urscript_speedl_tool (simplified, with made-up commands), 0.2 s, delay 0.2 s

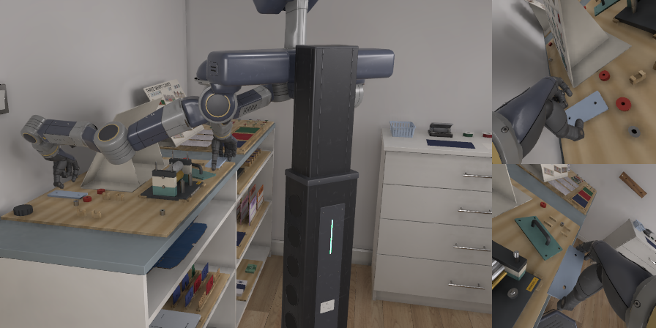R -93 480 1719, -10 99 8, 20 -5 98, 96, tips 15 -17 120, 21 114 121, 4 113 122, -13 103 122, -28 102 103. L -581 522 1579, 0 100 0, -22 0 -98, 36, tips 16 -12 113, 15 -82 113, 6 -44 75, -10 -40 66, -21 -39 59. Base. Camera 569, 0 27 96, 100 -1 0

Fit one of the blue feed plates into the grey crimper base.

right: speedl(in_tool([0.132, -0.185, -0.028, -0.05, 0.17, 0.03]), a=5)
right: rq_move(0)
right: set_thumb([0.000, 0.000, 0.000])
right: set_index([0.000, 0.000, 0.000])
right: set_middle([0.000, 0.000, 0.000])
right: set_ring([0.000, 0.000, 0.000])
right: set_little([0.000, 0.000, 0.000])
left: speedl(in_tool([0.000, 0.000, 0.000, 0.00, 0.00, 0.00]), a=5)
left: rq_move(160)
left: set_thumb([0.000, 0.000, 0.000])
left: set_index([0.000, 0.000, 0.000])
left: set_middle([0.000, 0.000, 0.000])
left: set_ring([0.000, 0.000, 0.000])
left: set_little([0.000, 0.000, 0.000])
set_base([0.000, 0.000, 0.00])
